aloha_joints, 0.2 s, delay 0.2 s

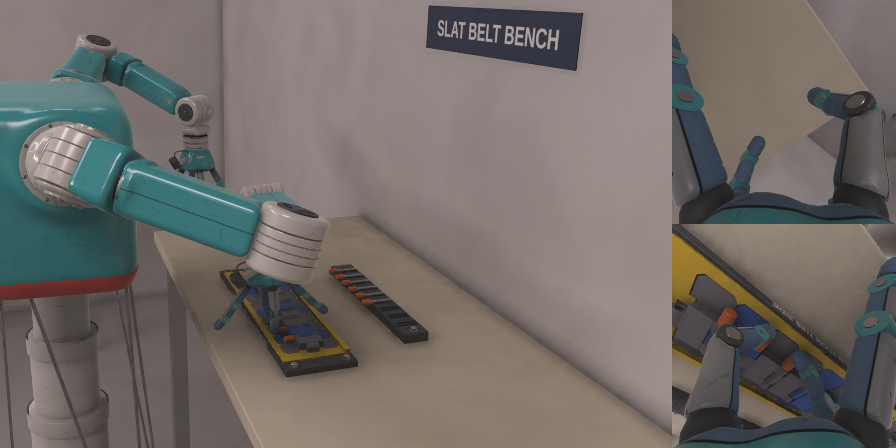R joints 62 50 -73 125 68 -91 1, 345 -182 31, 6 -7 -100, 8 99 -7, 27, tips 0 -20 123, 93 0 111, 0 20 123, -95 0 110. L joints 77 99 -89 130 -89 68 -132, 324 399 106, 1 0 -100, -100 -1 -1, 62, tips 0 37 123, 97 0 108, 0 -38 123, -96 0 108. Torso joints 470. Base. Camera 8 -1377 586, 34 90 -29, 94 -35 3
[1.341, 1.723, -1.559, 2.274, -1.550, 1.189, -2.309, 0.49, 0.000, 0.037, 0.123, 0.097, 0.000, 0.108, 0.000, -0.038, 0.123, -0.096, 0.000, 0.108, 1.090, 0.865, -1.277, 2.179, 1.188, -1.580, 0.025, 0.21, 0.000, -0.020, 0.123, 0.093, 0.000, 0.111, 0.000, 0.020, 0.123, -0.095, 0.000, 0.110, 0.470, 0.000, 0.000, 0.000]

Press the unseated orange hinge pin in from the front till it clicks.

[1.342, 1.723, -1.559, 2.273, -1.550, 1.189, -2.310, 0.49, 0.000, 0.038, 0.123, 0.097, 0.000, 0.109, 0.000, -0.038, 0.123, -0.097, 0.000, 0.108, 1.102, 0.878, -1.258, 2.228, 1.200, -1.607, 0.076, 0.24, 0.000, -0.020, 0.123, 0.096, 0.000, 0.108, 0.000, 0.022, 0.124, -0.097, 0.000, 0.109, 0.470, 0.000, 0.000, 0.000]
